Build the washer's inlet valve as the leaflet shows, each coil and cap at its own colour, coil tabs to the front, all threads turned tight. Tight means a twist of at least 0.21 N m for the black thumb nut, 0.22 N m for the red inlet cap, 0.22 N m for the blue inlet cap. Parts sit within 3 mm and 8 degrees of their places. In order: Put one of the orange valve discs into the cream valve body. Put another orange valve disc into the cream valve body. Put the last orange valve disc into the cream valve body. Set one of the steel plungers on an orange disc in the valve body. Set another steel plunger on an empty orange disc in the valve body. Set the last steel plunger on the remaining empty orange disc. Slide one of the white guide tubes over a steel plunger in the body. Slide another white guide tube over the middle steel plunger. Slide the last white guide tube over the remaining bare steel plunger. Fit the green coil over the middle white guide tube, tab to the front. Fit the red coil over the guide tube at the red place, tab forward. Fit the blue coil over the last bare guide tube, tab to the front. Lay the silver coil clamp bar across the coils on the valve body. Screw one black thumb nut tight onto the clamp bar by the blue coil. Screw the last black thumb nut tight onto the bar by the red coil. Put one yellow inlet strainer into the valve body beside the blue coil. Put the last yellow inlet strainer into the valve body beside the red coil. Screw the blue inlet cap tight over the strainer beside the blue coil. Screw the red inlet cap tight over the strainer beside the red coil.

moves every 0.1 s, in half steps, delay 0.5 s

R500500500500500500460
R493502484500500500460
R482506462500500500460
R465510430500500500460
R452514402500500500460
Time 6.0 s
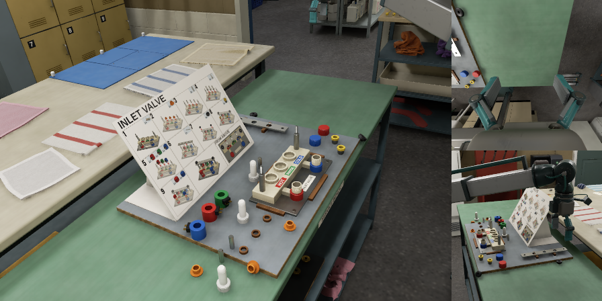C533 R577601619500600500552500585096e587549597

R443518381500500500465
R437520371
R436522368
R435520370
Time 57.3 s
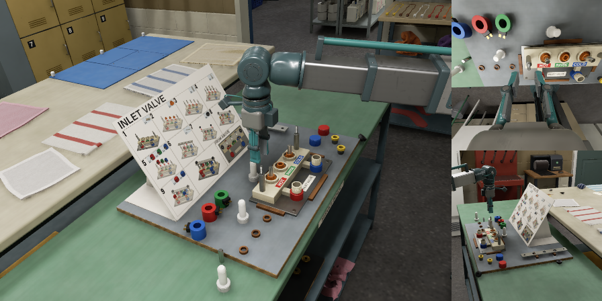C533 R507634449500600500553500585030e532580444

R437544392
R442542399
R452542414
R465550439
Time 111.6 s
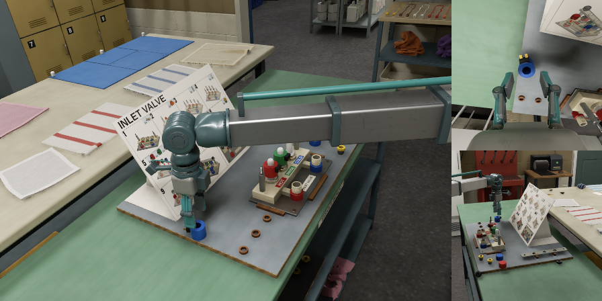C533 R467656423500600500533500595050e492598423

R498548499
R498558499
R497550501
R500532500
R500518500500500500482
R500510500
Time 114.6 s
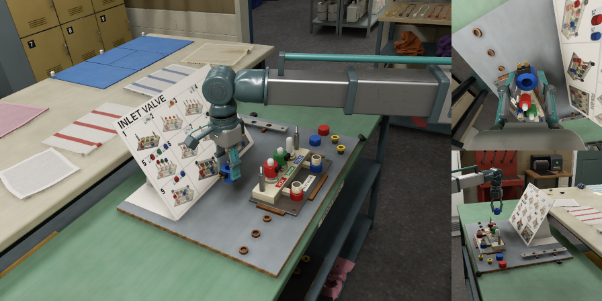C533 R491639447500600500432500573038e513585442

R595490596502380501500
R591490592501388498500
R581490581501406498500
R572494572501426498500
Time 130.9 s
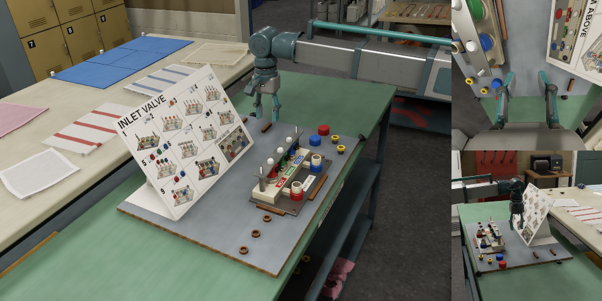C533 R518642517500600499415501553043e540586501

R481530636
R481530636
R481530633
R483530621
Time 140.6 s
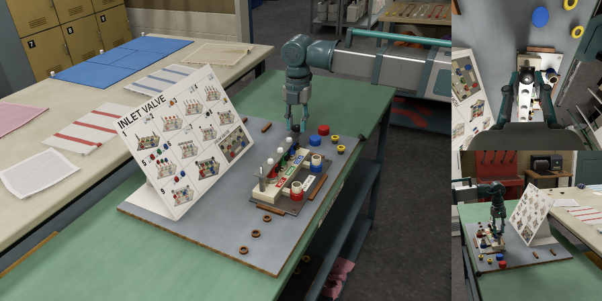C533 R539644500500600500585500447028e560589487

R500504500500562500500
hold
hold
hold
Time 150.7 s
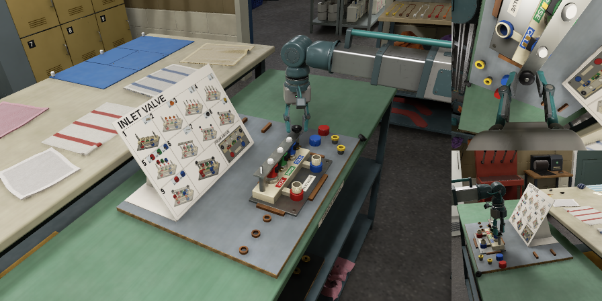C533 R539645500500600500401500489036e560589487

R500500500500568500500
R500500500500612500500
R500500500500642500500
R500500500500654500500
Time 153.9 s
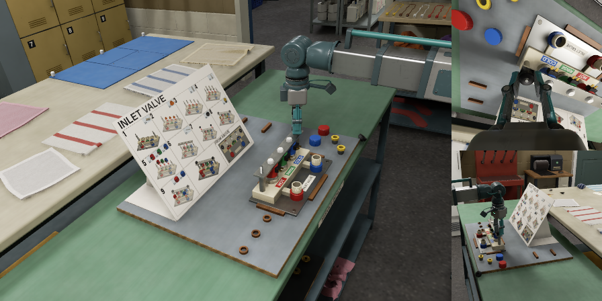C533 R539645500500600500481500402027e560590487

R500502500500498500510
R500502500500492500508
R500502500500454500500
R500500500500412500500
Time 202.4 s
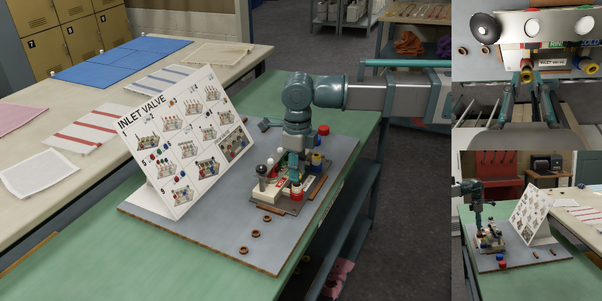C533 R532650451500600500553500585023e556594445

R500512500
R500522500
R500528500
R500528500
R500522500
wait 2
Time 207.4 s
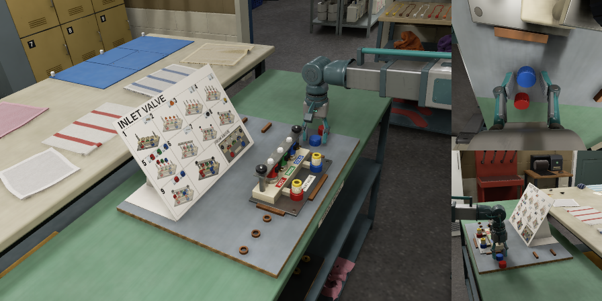C533 R557667518500600500408500538049e576608502

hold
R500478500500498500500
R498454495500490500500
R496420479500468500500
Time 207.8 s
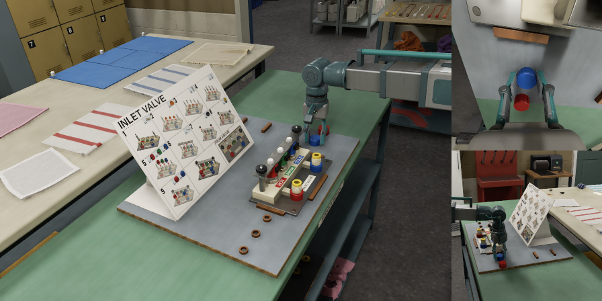C533 R557668518500600500408500538035e575609502

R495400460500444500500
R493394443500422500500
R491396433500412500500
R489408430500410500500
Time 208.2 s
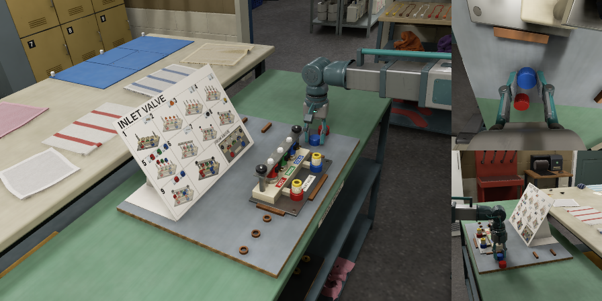C533 R557667518500600500407500537034e575608502

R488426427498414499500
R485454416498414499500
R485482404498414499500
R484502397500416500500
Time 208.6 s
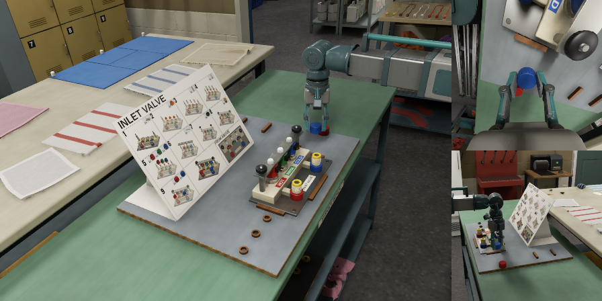C533 R556651512500600501400500507035e575596497

R484516402499422502500
R487528417499438502500
R490538435497456501500
R495546460498476499500
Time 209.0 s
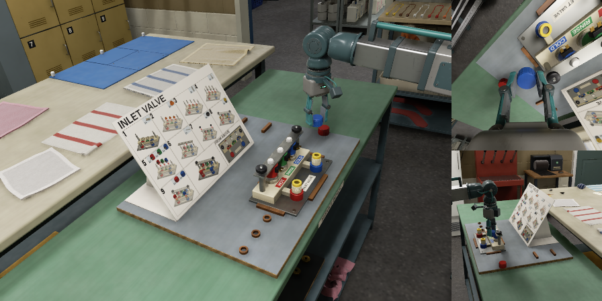C533 R554640500500600500409500459034e574586487

R497548480
R498542495
R501532498
R500520500
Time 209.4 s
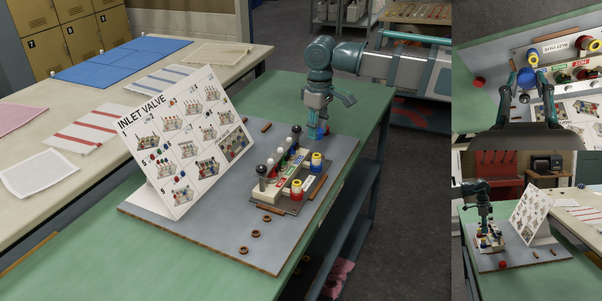C533 R551642484500600501433500425034e573587473

hold
hold
hold
hold
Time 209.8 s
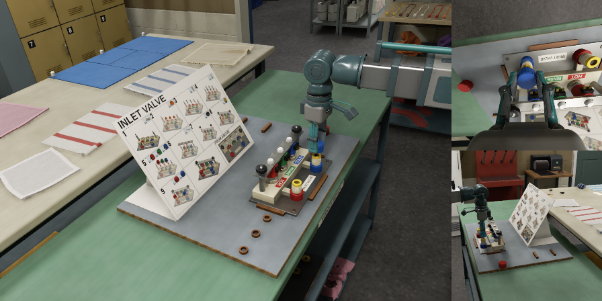C533 R550650481500600500439500421034e573593469

hold
R501504498
R501512498
R501522498
R500528500
R500528500
R500520500
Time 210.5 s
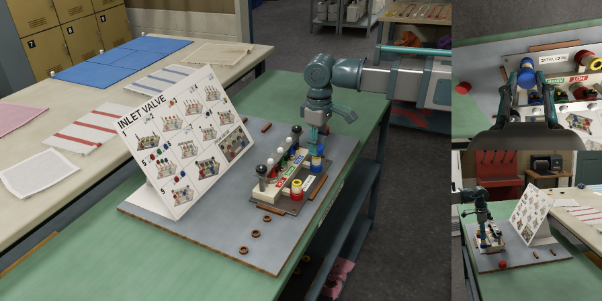C533 R551652481500600500439500421034e573595469

hold
R500504500
hold
hold
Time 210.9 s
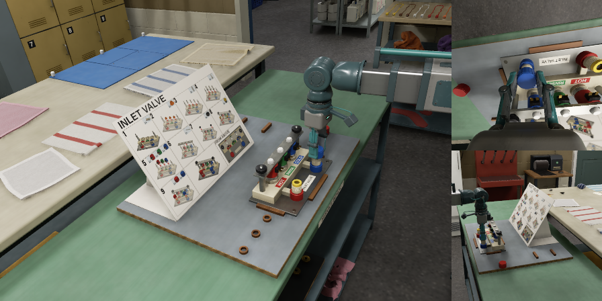C533 R551654480500600500439500421034e573597469

R500502500500514500500
R500502500500534500500
R500502500500576500500
R500502500500614500500
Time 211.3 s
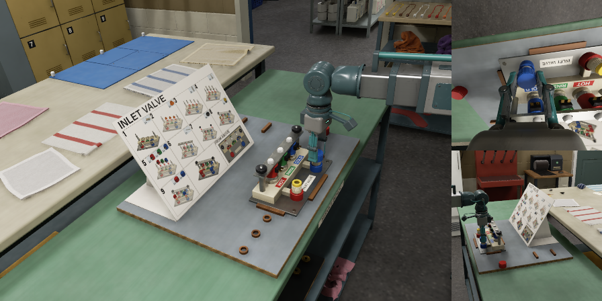C533 R551657480500600500439500421034e573599469

R498502499500642500500
R498502499500654500500
R498502499502660501500
R498502499500660500500
R498502499500660500500
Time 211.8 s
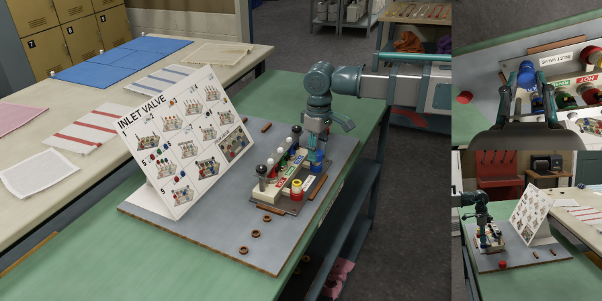C533 R551657480500600500427500432034e573599469

R497502501500658500500
R497502501500658500500
R497502501500658500500
R499502502500658500500
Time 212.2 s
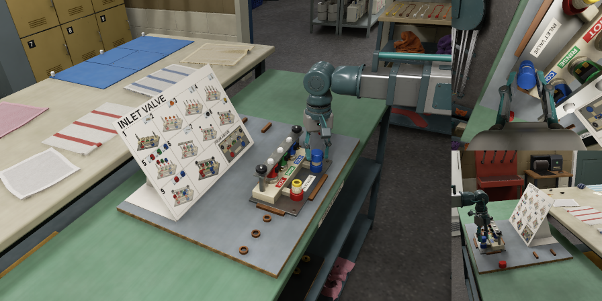C533 R550657480500600500400500495034e573599469

R499502502500658500500
R499504502500660500500
R499504502500660500500
R499504502500660500500
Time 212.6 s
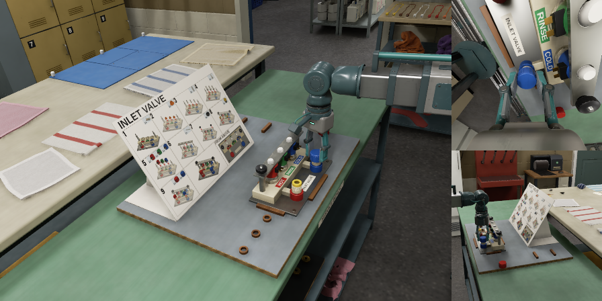C533 R550657480500600500442500582034e573599469

R499504502500658500500
R499504502500658500500
R501504503500658500500
R502504501500658500500
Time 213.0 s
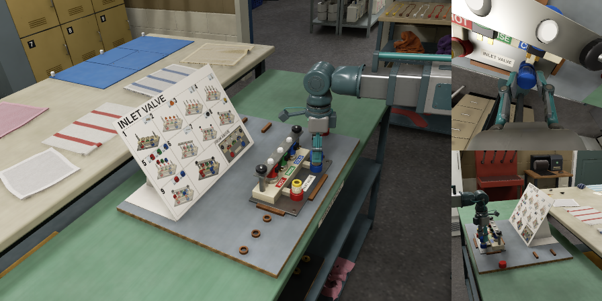C533 R550657481500600500527500596034e573600469

R502504501500660500500
R502504501500660500500
R500504500500660500500
R500506500500658500500
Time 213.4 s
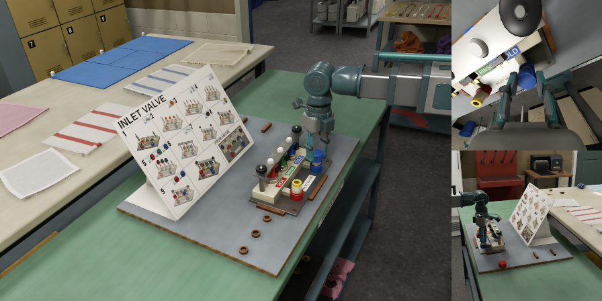C533 R550657481500600500592500540034e573600469

R500506500500658500500
R500506500500658500500
R500504500500650500500
R500504500500610500500
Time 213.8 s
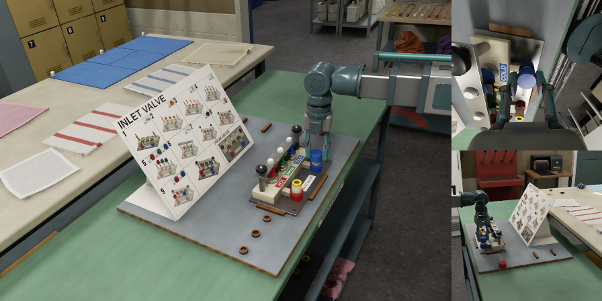C533 R551657481500600500589500454034e573600469

R500504500500562500500
hold
hold
hold
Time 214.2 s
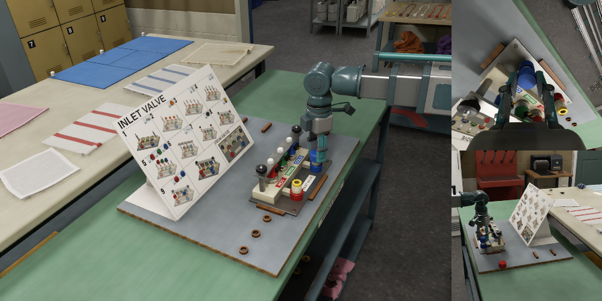C533 R551657481500600500520500402034e573600469

hold
R500504500500500500510
R500502500500492500508
R500502500500450500500
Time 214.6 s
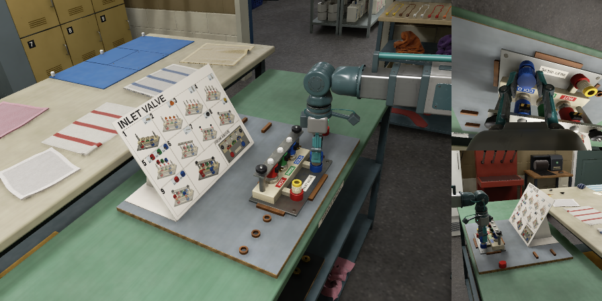C533 R551657480500600500473500404034e573600469

R500502500500400500500
R500500500500364500500
R500500500500348500500
R500500500500344500500
R500500500500342500500
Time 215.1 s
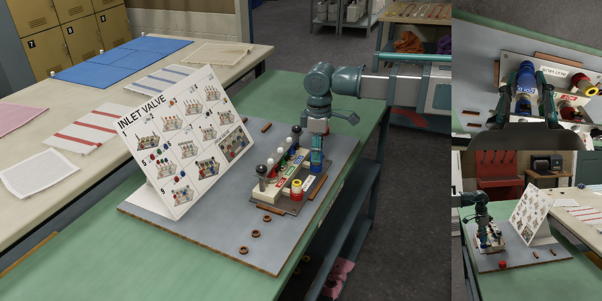C533 R551657480500600500472500404034e573600469

R500500500500342500500
R500500500500340500500
R500500500500340500500
R500500500500340500500
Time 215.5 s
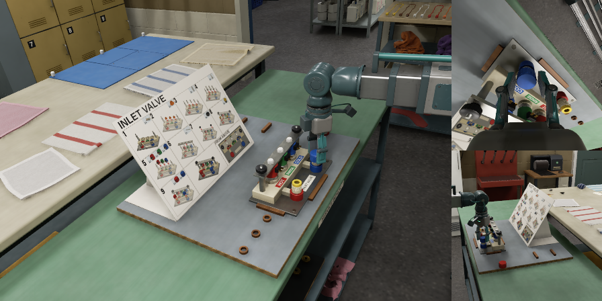C533 R551658480500600500534500406043e573600469

R500500500500342500500
R500500500500342500500
R500500500500342500500
R500500500500342500500
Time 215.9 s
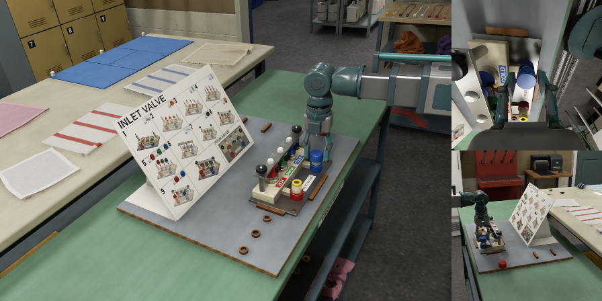C533 R551658480500600500594500467043e573600469

R499500502501342498500
R499500502501342498500
R500500500500340500500
R500500500500340500500
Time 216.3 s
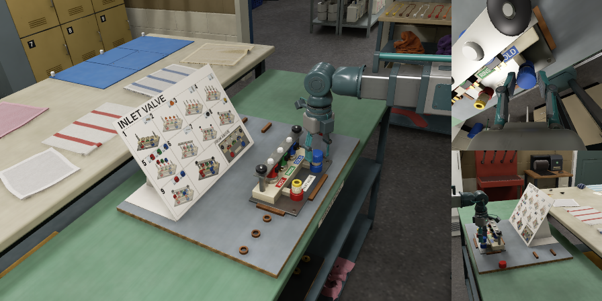C533 R551657480500600500585500553043e573600469

R500500500500340500500
R500500500500342500500
R498500499500342500500
R500500500500342500500
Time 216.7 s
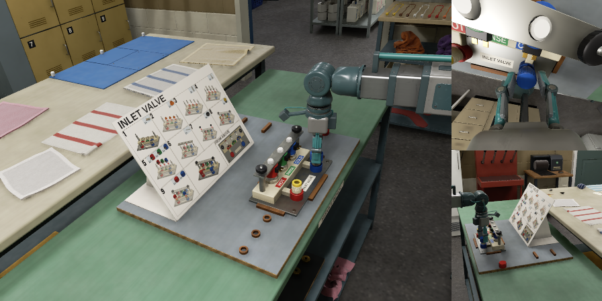C533 R551657481500600500524500597043e573600469

R500500500500342500500
R500500500500342500500
R500500500500342500500
R500500500500346500500
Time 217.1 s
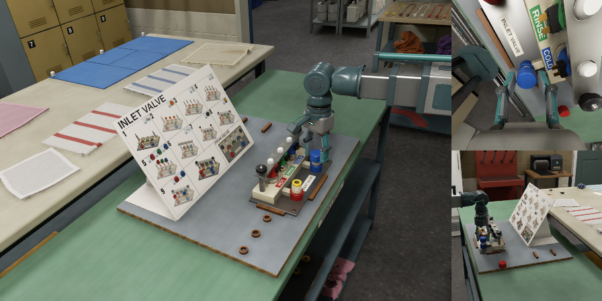C533 R550657481500600500431500572043e573600469

R500500500500374500500
R500500500500414500481
R500500500500466500500
R500500500500512500500
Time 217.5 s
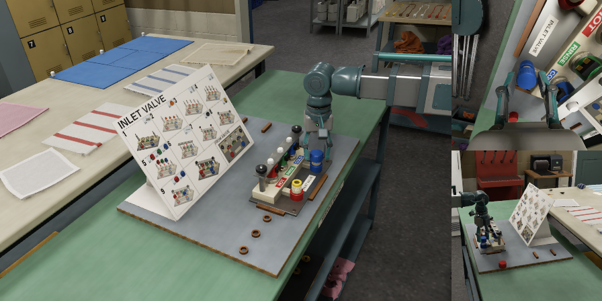C533 R550657481500600500400500492043e573600469

R500500500500568500500
R500500500500612500500
R500500500500642500500
R500500500500654500500
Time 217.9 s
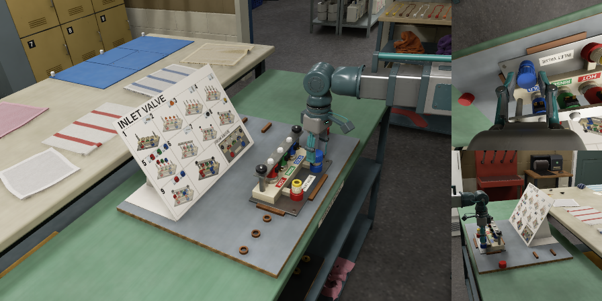C533 R550657481500600500432500427043e573600469

R500500500500656500500
R500500500500658500500
R500502500500658500500
R500502500500660500500
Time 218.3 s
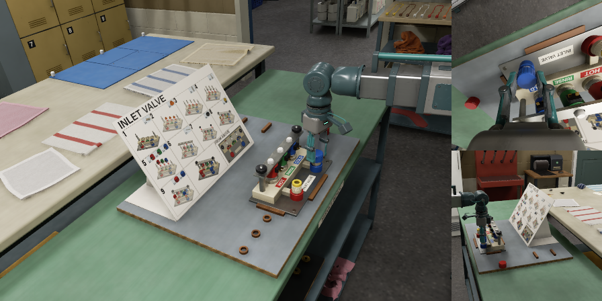C533 R550657481500600500417500445035e573600469

R500502500500660500500
R500502500500660500500
R500502500500658500500
R500502500500658500500
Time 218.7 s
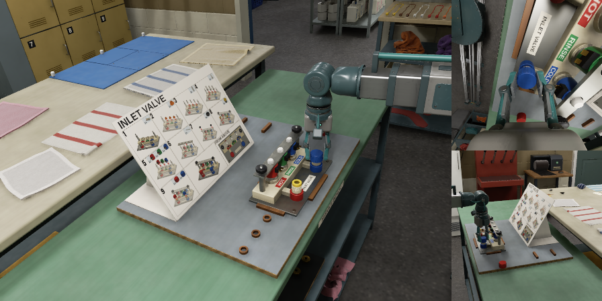C533 R550657481500600500404500528035e573600469

R500502500500658500500
R500504500500660500500
R500504500500660500500
R500504500500660500500
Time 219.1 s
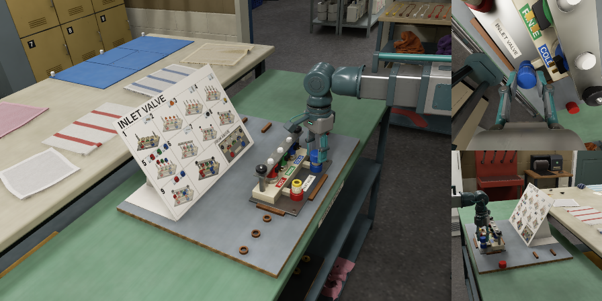C533 R550658481500600500461500592035e573600469

R500504500500658500500
R500504500500658500500
R500504500500658500500
R500504500500660500500
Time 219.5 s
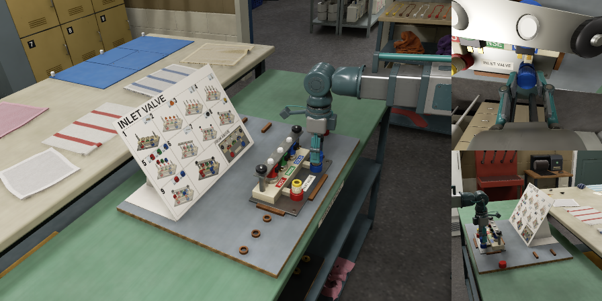C533 R550658480500600500547500588035e573600469

R500506500500660500500
R500506500500660500500
R500506500500658500500
R500506500500658500500
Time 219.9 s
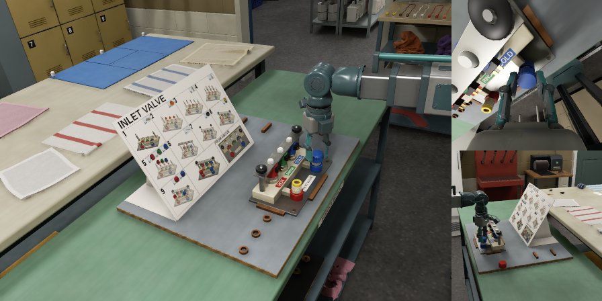C533 R550658480500600500598500519035e573600469

R500506500500658500500
R500506500500650500500
R500506500500610500500
R500506500500562500500
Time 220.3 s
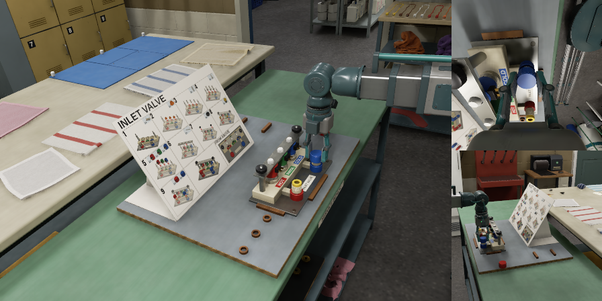C533 R550658480500600500576500435035e573600469

hold
hold
hold
hold
